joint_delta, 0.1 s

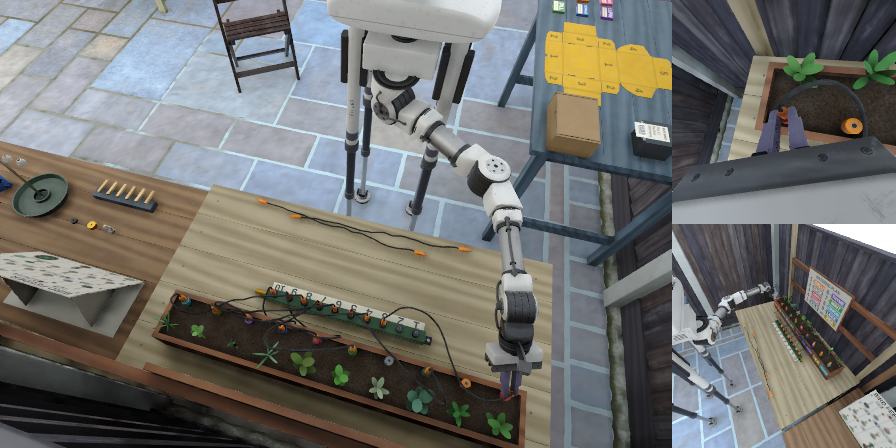R joints -63 87 85 54 -75 -53 -14, 916 449 158, 60 23 -77, 35 -94 0, 12. Torso joints 651. Base. Camera 1146 114 1151, -48 -16 -86, -29 96 -2

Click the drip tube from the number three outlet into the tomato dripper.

R511489503480496499512488 B500500500
